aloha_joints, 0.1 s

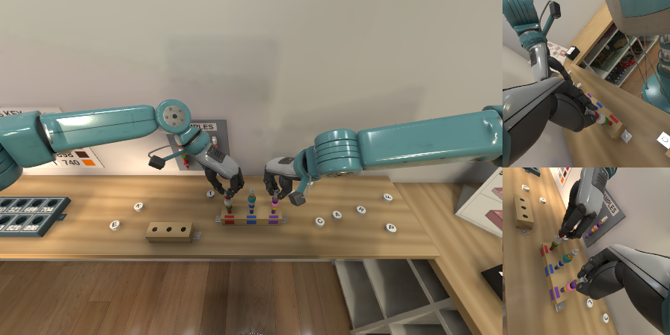R joints 105 37 -111 119 56 -50 61, 451 -68 140, -1 -1 -100, 80 60 -1, 6, tips 14 36 124, 24 57 125, 6 56 125. L joints 94 33 -98 90 119 -58 -57, 455 67 140, 0 0 -100, 22 97 0, 5, tips 15 -38 123, 24 -58 125, 6 -57 125. Torso joints 349. Base. Head 0 45. Camera 135 0 548, 71 0 -71, 0 -100 0
[1.642, 0.578, -1.712, 1.578, 2.084, -1.004, -0.989, 0.05, 0.015, -0.038, 0.123, 0.024, -0.058, 0.125, 0.006, -0.057, 0.125, 1.826, 0.640, -1.944, 2.084, 0.970, -0.875, 1.066, 0.06, 0.014, 0.036, 0.124, 0.024, 0.057, 0.125, 0.006, 0.056, 0.125, 0.349, 0.000, 0.000, 0.000, 0.000, 0.785]

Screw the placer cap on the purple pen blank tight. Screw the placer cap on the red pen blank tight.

[1.598, 0.427, -1.641, 1.334, 2.171, -1.335, -1.446, 0.00, 0.015, -0.047, 0.120, 0.022, -0.051, 0.122, 0.006, -0.053, 0.123, 1.781, 0.524, -1.889, 2.120, 0.847, -1.249, 1.588, 0.00, 0.016, 0.040, 0.123, 0.023, 0.055, 0.124, 0.006, 0.054, 0.124, 0.349, 0.000, 0.000, 0.000, 0.000, 0.785]
